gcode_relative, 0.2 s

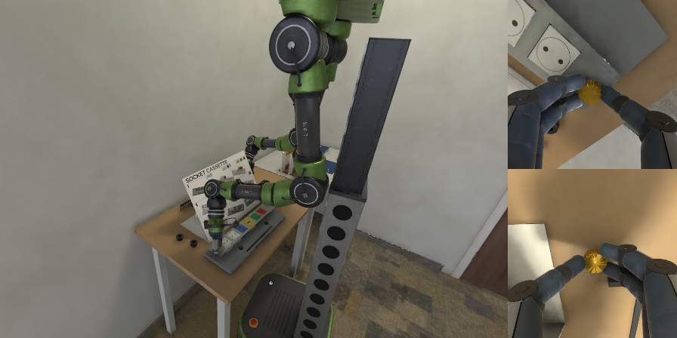R 427 -287 843, -1 -1 -100, -13 -99 1, 15, tips 0 -15 144, 12 16 146, -12 17 146. L 290 270 867, 2 -6 -100, -45 89 -6, 15, tips 0 16 145, 12 -16 146, -12 -16 146. Base. Camera -80 851 1568, 34 -82 -46, -91 -41 6

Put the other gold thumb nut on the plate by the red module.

T1 G91 G1 X-40.1 Y-12.3 Z5.6 A-0.8 B-2.2 C11.6 S0.5
T1 M100 (thumb) 0.0 1.8 -0.4
T1 M100 (index) 0.0 -2.0 -0.2
T1 M100 (middle) 0.0 -1.5 -1.2
T2 G91 G1 X0.0 Y0.0 Z0.0 A0.0 B0.0 C0.0 S0.2
